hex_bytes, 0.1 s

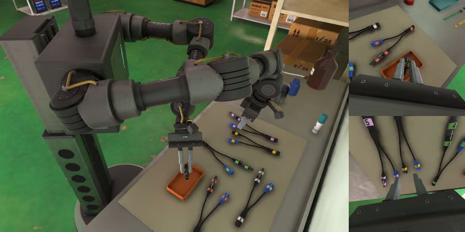R 270 636 658, -22 97 13, -51 0 -86, 34. L 40 646 448, 5 71 -70, -100 0 -7, 15. Base. Camera 721, 0 67 74, 100 0 0

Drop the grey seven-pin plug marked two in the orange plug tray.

800800800800800800B0D7AB7FC86B800800800FFF800800800
